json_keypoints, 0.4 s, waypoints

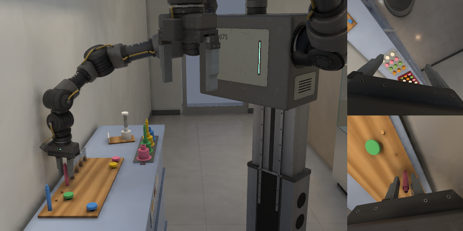R 512 -516 64, 1 -1 -100, 53 -85 1, 30. L 576 236 524, 0 0 -100, 0 100 0, 110. Base. Camera 1051 741 657, -63 -73 -28, -75 66 -3
{"right": {"points": [510.9, -514.9, 184.4, 498.6, -495.1, 64.0, 524.9, -537.6, 64.8]}, "left": {"points": [575.5, 236.3, 644.4, 575.5, 301.3, 524.4, 575.6, 171.3, 524.4]}, "base": [0.0, 0.0, 0.000]}

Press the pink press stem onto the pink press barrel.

{"right": {"points": [510.6, -515.7, 184.8, 504.4, -505.7, 64.6, 518.6, -528.6, 65.0]}, "left": {"points": [575.8, 235.8, 644.3, 575.8, 300.7, 524.3, 575.8, 170.7, 524.3]}}
